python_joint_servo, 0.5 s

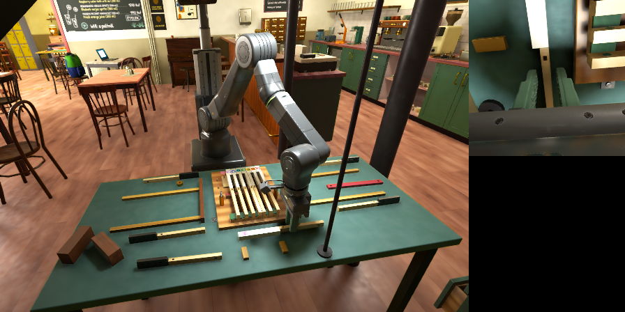R joints -24 52 72 0 56 -66, 617 175 774, 0 -1 -100, -100 0 0, 24. Torso joints 355. Base. Camera 1131 -67 1323, -86 13 -49, 16 99 -3
arm.servo_j([-0.418, 0.904, 1.256, -0.006, 0.981, -1.145])
arm.gripper.move(0.024)
torso.move(0.355)
base.move(0.000, 0.000, 0.000)

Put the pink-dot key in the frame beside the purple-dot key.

arm.servo_j([-0.419, 0.909, 1.257, -0.007, 0.976, -1.145])
arm.gripper.move(0.000)
